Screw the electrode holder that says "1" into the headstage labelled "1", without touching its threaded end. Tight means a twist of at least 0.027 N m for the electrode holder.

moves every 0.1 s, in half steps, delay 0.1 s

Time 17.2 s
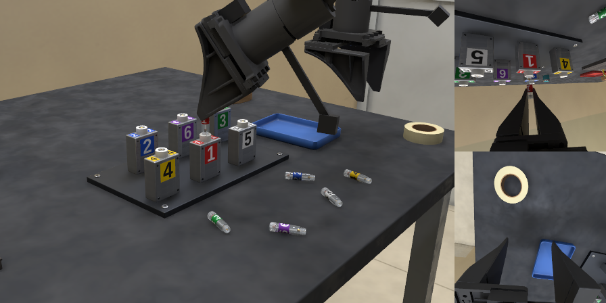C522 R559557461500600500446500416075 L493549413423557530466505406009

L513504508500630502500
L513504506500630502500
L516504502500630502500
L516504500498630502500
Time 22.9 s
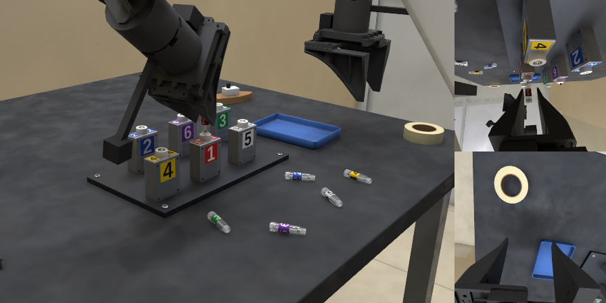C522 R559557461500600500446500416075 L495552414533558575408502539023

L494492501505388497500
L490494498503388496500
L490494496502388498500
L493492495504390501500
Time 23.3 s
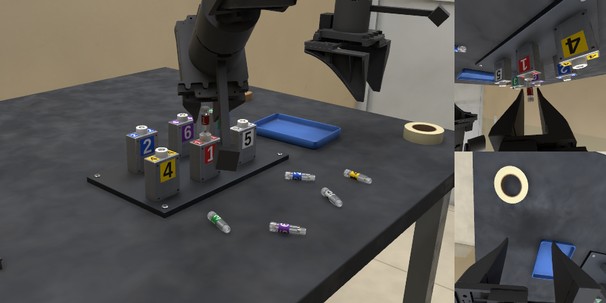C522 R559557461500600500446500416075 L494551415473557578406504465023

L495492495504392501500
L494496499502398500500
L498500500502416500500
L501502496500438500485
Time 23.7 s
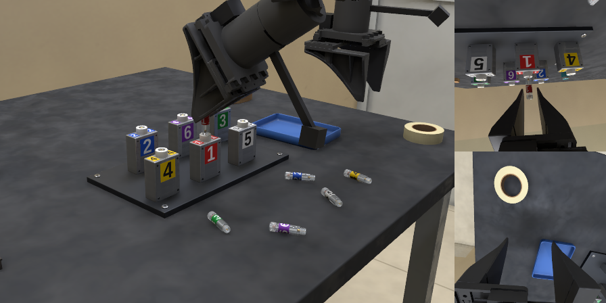C522 R559557461500600500446500416075 L493550413428557540455505411023

L501502496500464500500
hold
hold
L500500502500502502500
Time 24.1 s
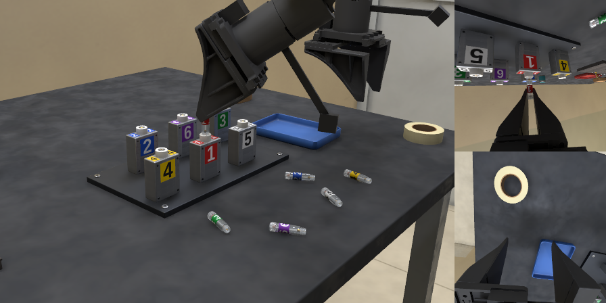C522 R559557461500600500446500416075 L493550413420557518482506402009

L500502502500520502497
L499502504500542502500
L507504507500572500500
L509504509498592500500
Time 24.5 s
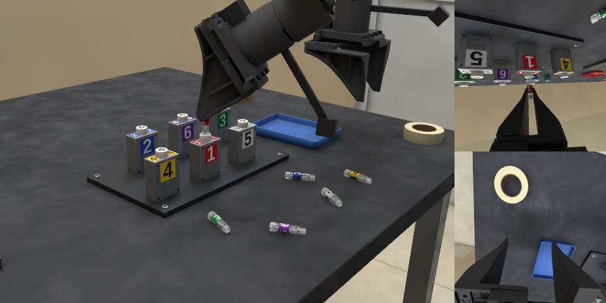C522 R559557461500600500446500416075 L492550413422556528470505405009

L511504510500606500500
L511504508500610502500
L513504506500614502500
L514504504500616502500
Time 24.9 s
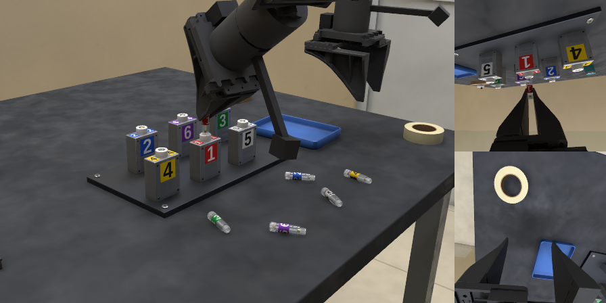C522 R559557461500600500446500416075 L493550414455556569418504443009

L514504502500614502500
L512504500498612502500
L509502495498608502500
L505502495498602500500
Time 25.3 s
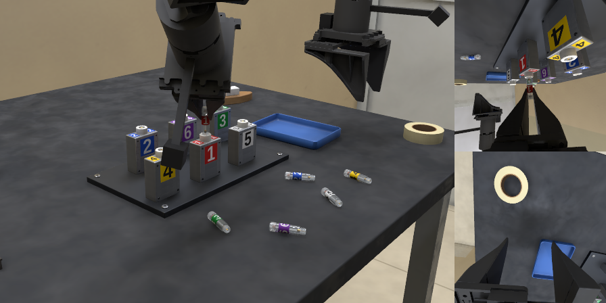C522 R559557461500600500446500416075 L495550414515557581402502518009

L505500495500586500500
L503498494500566500514
L503498496500536500500
L504498499500514500500
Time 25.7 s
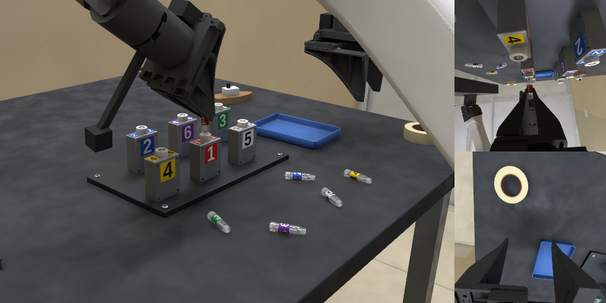C522 R559557461500600500446500416075 L496551413558558558429502570015

hold
hold
hold
L500500502500480498500
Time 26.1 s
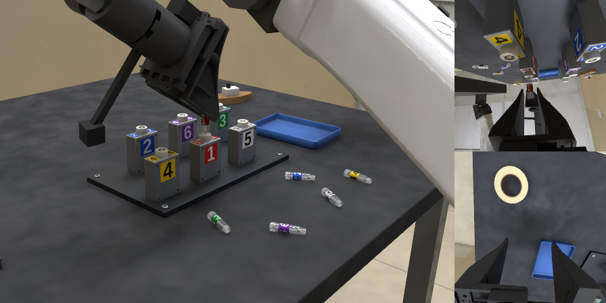C522 R559557461500600500446500416075 L496551413561558554433501574023

L499500506500456498500
L498498502500428500500
L497492506502410500500
L497490504504398499500
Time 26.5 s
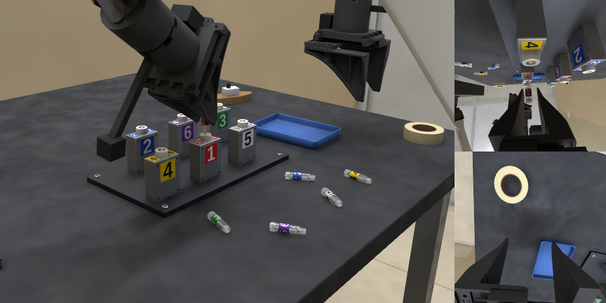C522 R559557461500600500446500416075 L495552414539558572411502546023

L496490501504392499500
L494492499502388498500
L492494497502388498500
L490494496504388499500
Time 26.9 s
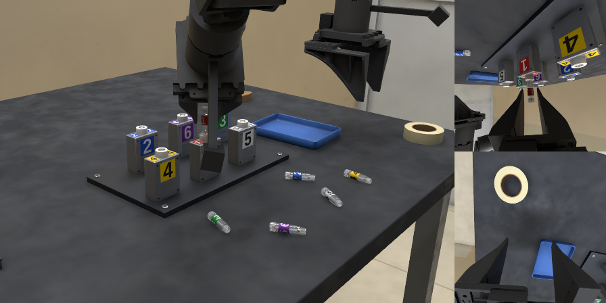C522 R559557461500600500446500416075 L495551415481557580403503475023

L491494495504388499500
L492492497504392499500
L494496499502400500500
L498500498502416500500
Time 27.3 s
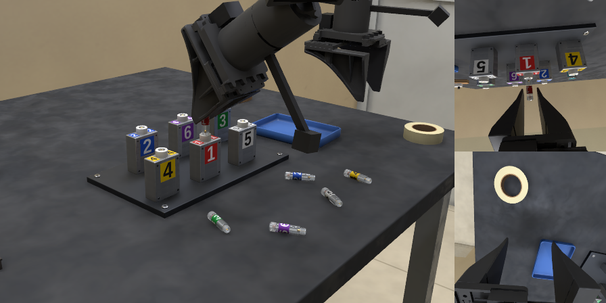C522 R559557461500600500446500416075 L493550414432557546447505415023

L501502496500436500485
L502500498500464500500
L500500500500486502500
hold
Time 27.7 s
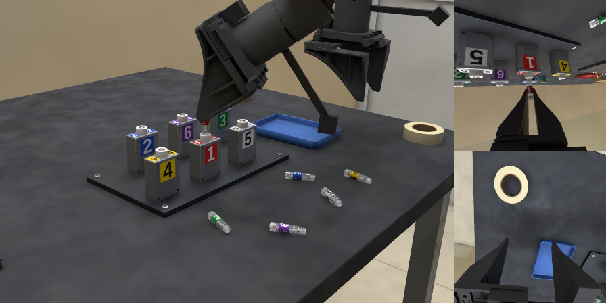C522 R559557461500600500446500416075 L493550413420557518482505402009

L500500502500502502500
L499500504500520502497
L501502504500544500500
L507502507500572500500
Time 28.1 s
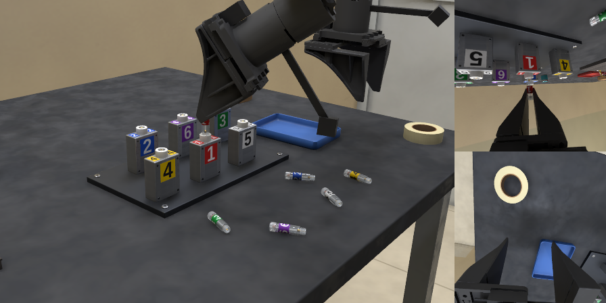C522 R559557461500600500446500416075 L492550413421556524474505403009

L509502507500592500500
L509502507500606500500
L511502506498612502500
L514502504500614502500
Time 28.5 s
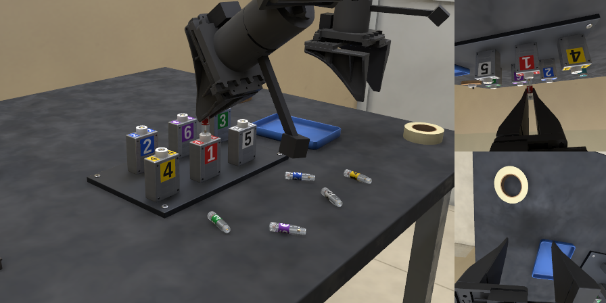C522 R559557461500600500446500416075 L493550414449556565423504436009

L514500502500614502500
L514500500500614502500
L510500498498612502500
L509500495498610502500
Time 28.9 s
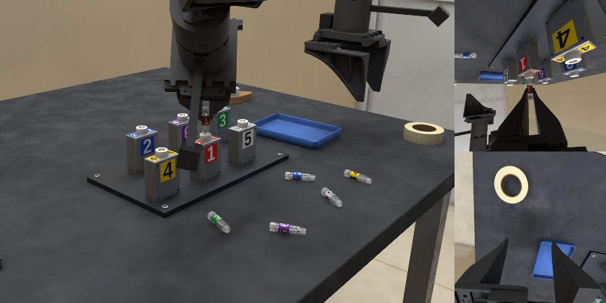C522 R559557461500600500446500416075 L495551414507557582400502508009

L507500495498604500500
L505498495500584500500
L505496495500564500514
L503494496500536500500
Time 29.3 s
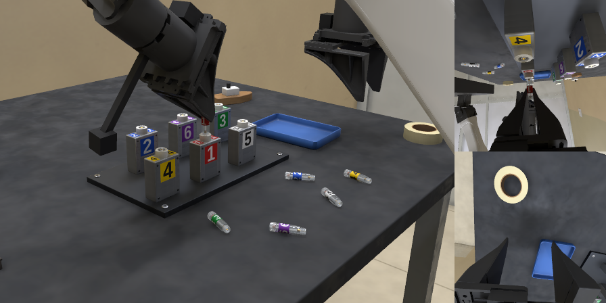C522 R559557461500600500446500416075 L496551413555558560425502567010

hold
hold
hold
hold
L500506502500480500500
